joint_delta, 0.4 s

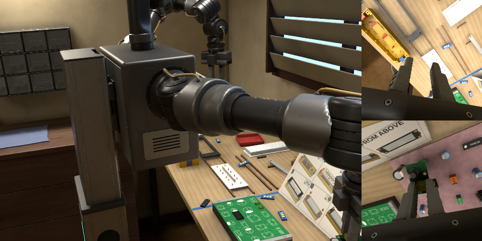R joints 107 74 -118 123 -73 1 -28, 380 -440 888, 2 11 -99, -25 -96 -11, 15. L joints 138 44 -120 129 -73 29 25, 411 299 1087, 0 0 -100, 58 -82 1, 29. Torso joints 712. Base. Camera -196 -977 1415, 31 89 -32, 94 -35 -6

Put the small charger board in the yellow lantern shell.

R451298523623525433872485 L499501500501501498500500 B500500500
